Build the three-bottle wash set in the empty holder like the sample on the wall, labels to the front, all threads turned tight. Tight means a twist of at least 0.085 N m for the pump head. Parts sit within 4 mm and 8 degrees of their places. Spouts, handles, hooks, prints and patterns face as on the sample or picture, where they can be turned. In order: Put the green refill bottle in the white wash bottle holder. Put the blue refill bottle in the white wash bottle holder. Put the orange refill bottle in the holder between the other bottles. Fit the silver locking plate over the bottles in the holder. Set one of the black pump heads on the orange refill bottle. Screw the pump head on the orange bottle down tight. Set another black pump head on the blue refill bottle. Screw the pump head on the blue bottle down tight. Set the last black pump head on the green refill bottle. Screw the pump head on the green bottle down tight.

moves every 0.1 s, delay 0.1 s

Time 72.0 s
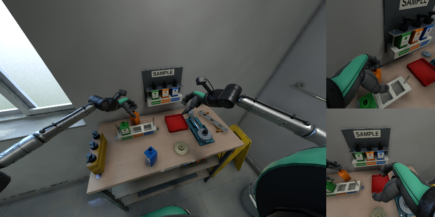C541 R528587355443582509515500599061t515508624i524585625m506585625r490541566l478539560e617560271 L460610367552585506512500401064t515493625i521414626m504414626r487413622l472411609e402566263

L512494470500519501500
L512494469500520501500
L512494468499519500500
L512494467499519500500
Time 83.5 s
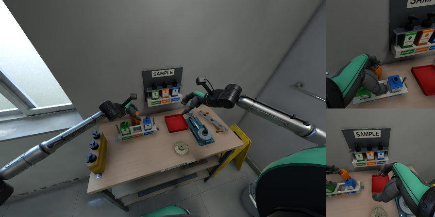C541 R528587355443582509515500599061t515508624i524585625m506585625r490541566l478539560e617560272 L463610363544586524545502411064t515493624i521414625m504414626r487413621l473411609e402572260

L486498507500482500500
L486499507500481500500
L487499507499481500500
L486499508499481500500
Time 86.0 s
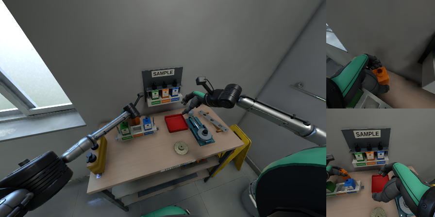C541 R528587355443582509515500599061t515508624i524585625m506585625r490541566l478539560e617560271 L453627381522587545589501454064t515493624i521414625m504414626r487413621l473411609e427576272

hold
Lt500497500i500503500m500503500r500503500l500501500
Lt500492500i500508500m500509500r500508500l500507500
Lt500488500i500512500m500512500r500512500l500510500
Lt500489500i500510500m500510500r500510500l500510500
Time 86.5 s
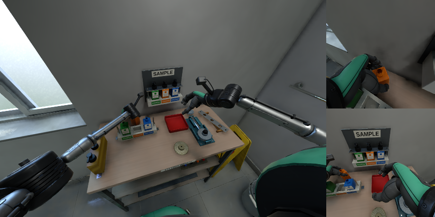C541 R528587355443582509515500599061t515508624i524585625m506585625r490541566l478539560e617560271 L453627381522587545589501454054t515488625i521420625m504419626r487419622l473416610e427576272

Lt500495500i500502500m500501500r500506500l500507500
Lt501488498i500505499m500502499r500504500l500505500
Lt501480495i500509498m500504498
Lt501479495i500511498m500505498
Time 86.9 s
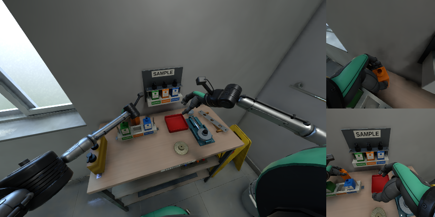C541 R528587355443582509515500599061t515508624i524585625m506585625r490541566l478539560e617560271 L453627381522587545589501454042t516482624i521425625m504424625r487426622l473426610e427576272

Lt500478495i500514497m500508498r500504499l500502500
Ll500503500
hold
hold
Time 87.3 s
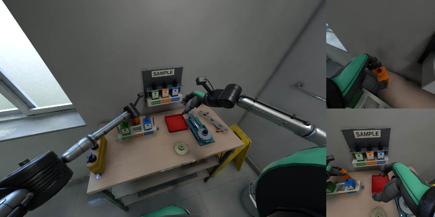C541 R528587355443582509515500599061t515508624i524585625m506585625r490541566l478539560e617560271 L453627381522587545589501454041t516481624i521425625m504426625r487426622l473428610e427576272

L500491500e496494502
L500480500
L500466500
L501458498499501500500
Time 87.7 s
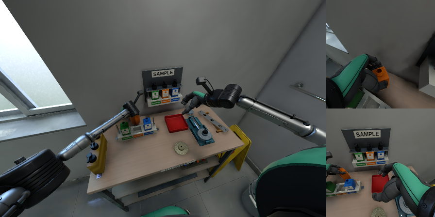C541 R528587355443582509515500599061t515508624i524585625m506585625r490541566l478539560e617560271 L453622381522587545589501454041t516481624i521425625m504426625r487426622l473429610e426575272

L505451495499506500500
L510450491500511500500e480487499
L513459488500515500500e478489496
L515469486500518500500e479493494
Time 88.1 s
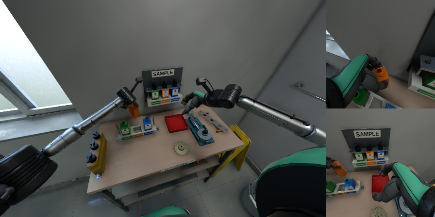C541 R528587355443582509515500599061t515508624i524585625m506585625r490541566l478539560e617561271 L456603378526587542584501445041t516481624i521425625m504426625r487426622l473429610e419570272

L517476484500520500500e481495493
L517477484500520500500
L517477485500520500500
L517477485499520499500
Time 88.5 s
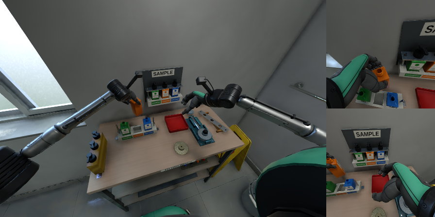C541 R528587355443582509515500599061t515508624i524585625m506585625r490541566l478539560e617560271 L464592371537587533565501424041t516481624i521425625m504426625r487426622l473429610e412567270

L518478485500520499500
L517481485500520500500
L518484485500520500500
L518487485500520500500t499478495i499513498m501506499r501504499
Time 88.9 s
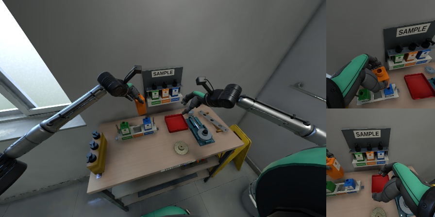C541 R528587355443582509515500599061t515508624i524585625m506585625r490541566l478539560e617560271 L471584364545587520540501408041t516481624i521426625m504426625r487426621l473429610e407565268

L518493485500520500500
L518497485500520500500
L517502485499520500500
L517506485499520499500e499500499
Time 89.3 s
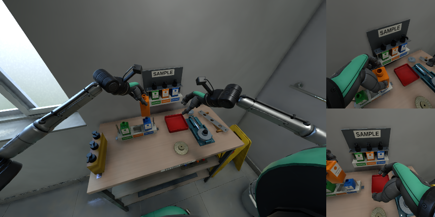C541 R528587355443582509515500599061t515508624i524585625m506585625r490541566l478539560e617560271 L479582357548587506512500401041t515481624i521426625m504425625r488426621l473429610e406564267

L518512485500520499500e500502499
L518515485500519500500
L519519485500519500500
L519521485500520500500t499479496m500506499r500503499
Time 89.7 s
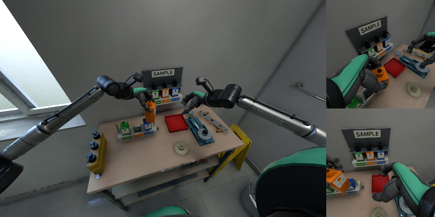C541 R528587355443582509515500599061t515508624i524585625m506585625r490541566l478539560e617560271 L487587350548587491483500401041t515481624i521426625m504425625r488426621l473429610e406565267

L519522485500520500500
L518522485500520500500
L519523485500520500500t501480496i500511498m500505499
L519525485500519500500t501482496i500510498r501503500
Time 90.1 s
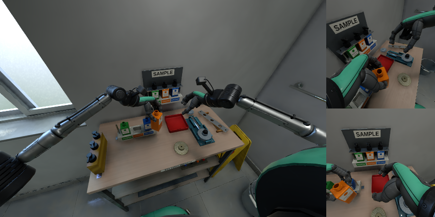C541 R528587355443582509515500599061t515508624i524585625m506585625r490541566l478539560e617560271 L495596344544587477455499411041t514482624i521426625m504426625r487426621l473429610e410569267

L518533486500518500500t501483496i500509498m500504499r501502500
L515543487500516500500t501484497
L510546491500510500500
L505544496500505500500t501480496i500511498m500505499r500503499
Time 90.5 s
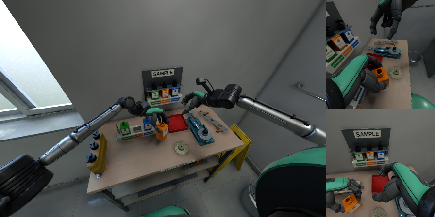C541 R528587355443582509515500599061t515508624i524585625m506585625r490541566l478539560e617560271 L502612338537587467434499425041t514482624i521426625m504425625r488425622l473429610e417575268

L501536498t501478495m500506499
L499526499
L500513500
hold
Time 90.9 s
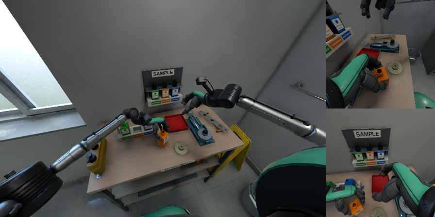C541 R528587355443582509515500599061t515508624i524585625m506585625r490541566l478539560e617560271 L502625337536587466432499427041t514482624i521426625m504426626r488425621l473429610e421580267

Lt502480496
L499499500
hold
hold
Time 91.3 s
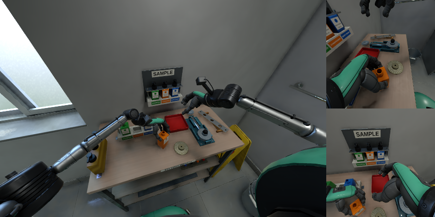C541 R528587355443582509515500599061t515508624i524585625m506585625r490541566l478539560e617560271 L502626337536587466432499427041t515482624i521426625m504426626r488426621l473429610e422580266

L499500500
L499502500500499499500
L499504500
L500505500
hold
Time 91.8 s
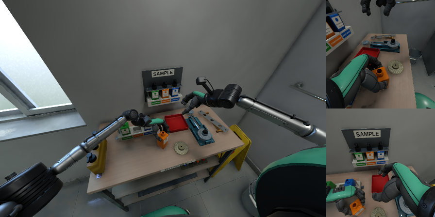C541 R528587355443582509515500599061t515508624i524585625m506585625r490541566l478539560e617560271 L502627337537586466433500426041t515482624i521426625m504426626r488426621l473429610e422581266

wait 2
Lt500490498i500505499m500502499r500501500
Lt501500500i500501500m500501500r500501500
Lt500501500i500499500m500499500r500499500l500499500
Lt500501500i500498500m500498500r500498500l500498500
Lt500501500i500497500m500497500r500497500l500497500
Lt500502500i500497500m500497500r500497500l500496500
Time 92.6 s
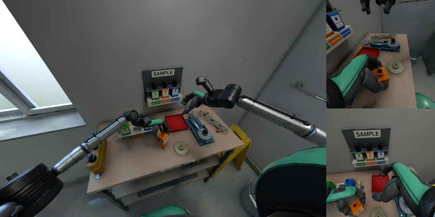C541 R528587355443582509515500599061t515508624i524585625m506585625r490541566l478539560e617560271 L502627337537586466433500426045t516484624i521424625m504424626r488424621l473428610e422581266

Lt500507500i500492500m500492500r500492500l500487500
Lt500508500i500491500m500491500r500491500l500485500
hold
Lr500496500
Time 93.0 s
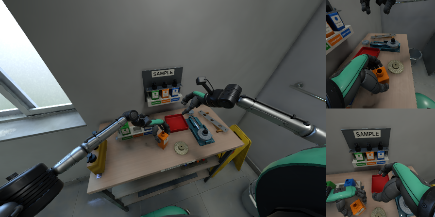C541 R528587355443582509515500599061t515508624i524585625m506585625r490541566l478539560e617560271 L502627337537586466433500426060t515491624i521415625m504415626r488416621l472413610e422581266

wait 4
Ri500501500
Rt500495501i499506501m500504501r499500503l501499501
Rt500488500i498514501m499511501r499501525l502497513
Rt500483499i498515500m498517501r496526551l499509538
Rt500485498i498513498m498517500r497555550l493540546
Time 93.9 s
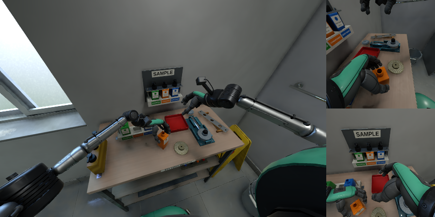C541 R528587355443582509515500599073t515503625i523592626m506589626r490539573l480537563e617560271 L502627337537586466433500426064t515493624i521414625m504414626r488413621l472411609e422581266

Ri499507498m499511499r498563528l492567526
Rr501535507l494554505
Rr501516498l499526494
Rr500507498l500508496
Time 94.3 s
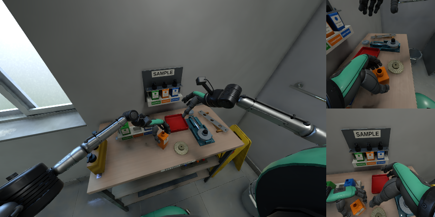C541 R528587355443582509515500599096t515488623i521605624m504606625r487600623l472597606e617560271 L502627337537586466433500426064t515493624i521414625m504414626r488413621l472411609e422581266

R499501500500498500500t500505501i500495501m500495500r500499498l501496502 L498496502e497496502
R497503499500496500500t500510501i500489501m500489500r500490499l500491504 L494488505e495492504
R494505498500492499500t500514501i500488501m500488500r500488500 L489477508
R492508498500488499500t500513500i500489500m500488500r500488500l500491503 L485468511
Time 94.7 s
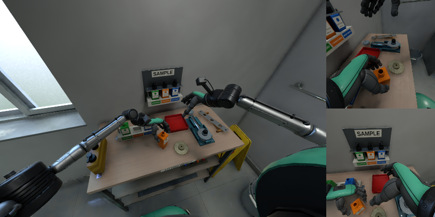C541 R527588354443582507512500599092t515493624i521599626m504601625r488599621l472597606e617560272 L501625338537586466433500426064t515493624i521414625m504414626r488413621l472411609e421580267

R490510498500485499500t500502500i500499500m500499500r500496500l500499500 L477465510500496499500
R488512497500483498500t500510500i500494500m500496500r500495500l500498501 L467467504499490499500
R487513496500482498500t500503500i500497500m500496500 L459475496499485499500
R486514496501482498500 L457483490499482499500
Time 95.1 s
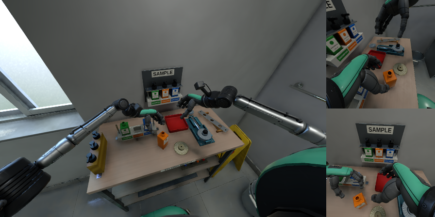C541 R523592353444583495492500600073t515504625i521591626m504593625r488589621l472591608e615561274 L491612341540586469438500422064t515493624i521414625m504414626r488413621l472411609e413575266

R486513496501482499500t500502500i500499500m500499500 L458487486499480499500e459496467
R487513496501481499500t500513499i500494500m500497500 L459489485499480499500e462493465
R487514496501481498500t500502500i500499500m500499500 L459489486500481499500
R486514496501482498500t500496500m500498500 L458489486500481499500
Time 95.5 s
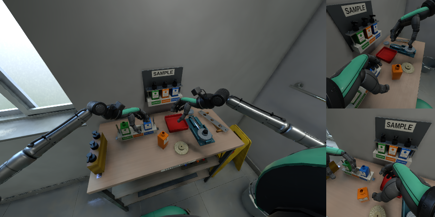C541 R517598351449584482465500594061t515511624i521586626m504588625r488587621l472589609e612567278 L474606337548586481463500407064t515493624i521414625m504414626r488413621l472411609e397573252

R486514496501482498500 L458489486499481499500
R486514496501481498500 L458489486499481498500
R487513496501482499500 L459489486499481498500
R488511496501484499500 L459489485499481499500
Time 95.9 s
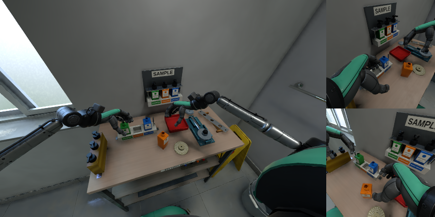C541 R512604349458586470441500581063t515508624i521586626m504586625r488587621l472589609e604573283 L457601332553585495490500400064t515493624i521414625m504414626r488413621l472411609e386569237

R491509497501487499500 L459488486500480499500
R493507497501490499500 L459489486500480499500
R496504498501494500500 L460489486500481499500
R498502499500497500500 L460489485500481499500
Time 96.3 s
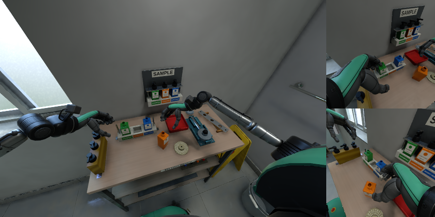C541 R508609347466586463426500568064t515508624i521586626m504586625r488587621l472589609e598577286 L439597326553584511520500402064t515493624i521414625m504414626r488413621l472411609e378562221

L460489485500481499500
L459489486500480499500
R500499500 L461489487500481499500
L465490488500483499500
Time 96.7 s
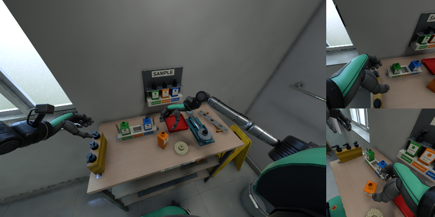C541 R507609347467586462424500565064t515508624i521586626m504586625r488587621l472589609e597578287 L422592321549583526547500412064t515493624i521414625m504414626r488413621l472411609e375550208

L471492490500486499500
L478493492500489499500
L486496495500493500500
hold
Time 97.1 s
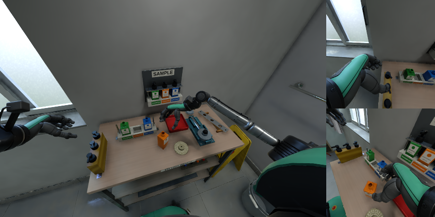C541 R507609347467586462425500566064t515508624i521586626m504586625r488587621l472589609e597578287 L409588317543582537565500424064t515493624i521414625m504414626r488413621l472411609e375540200

hold
hold
R498507497
R495515494
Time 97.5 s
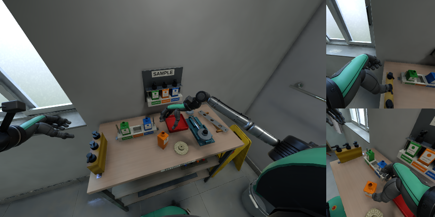C541 R507609347467586462425500566064t515508624i521586626m504586625r488587621l472589609e597578287 L408588316542582538567500426064t515493624i521414625m504414626r488413621l472411609e375539199

R493522491500499500500
R491525490501499500500
R491526489
R491524489
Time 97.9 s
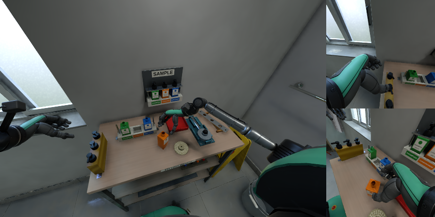C541 R505617343467587462424500565064t515508624i521586626m504586625r488587621l472589609e596580285 L408588316542582538567500426064t515493624i521414625m504414626r488413621l472411609e375539200

R492522490
R493518492
R496510495
hold
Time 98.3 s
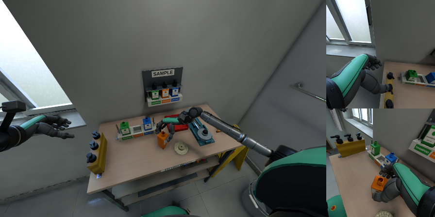C541 R501627339467587462424499565064t515508624i521586626m504586625r488587621l472589609e595584283 L408588316542582538567500425064t515493624i521414625m504414626r488413621l472411609e375539200

hold
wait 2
Rt500502500i500498500m500497500r500497500l500499500
Rt500508500i500493500m500492500r500492500l500493500
Rt500512500i500489500m500488500r500488500l500490500
